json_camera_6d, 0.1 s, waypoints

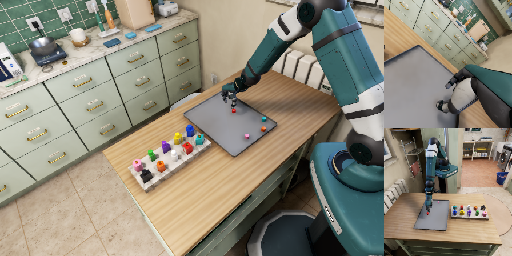R 177 -118 1080, 12 68 72, -52 -58 63, 23, tips 15 21 124, 15 73 126, 6 43 74. Base. Camera 1550, -9 -69 -72
{"arm": {"position": [0.177, -0.118, 1.080], "rotation": [-0.847, 0.449, -0.285, -0.519, -0.579, 0.629], "gripper": 0.023, "thumb": [0.015, 0.021, 0.124], "index": [0.015, 0.073, 0.126], "middle": [0.006, 0.043, 0.074]}, "base": [0.000, 0.000, 0.000]}

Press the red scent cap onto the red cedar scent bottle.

{"arm": {"position": [0.207, -0.114, 1.113], "rotation": [-0.866, 0.434, -0.249, -0.483, -0.599, 0.638], "gripper": 0.023, "thumb": [0.015, 0.020, 0.124], "index": [0.015, 0.074, 0.126], "middle": [0.007, 0.043, 0.073]}, "base": [0.000, 0.000, 0.000]}
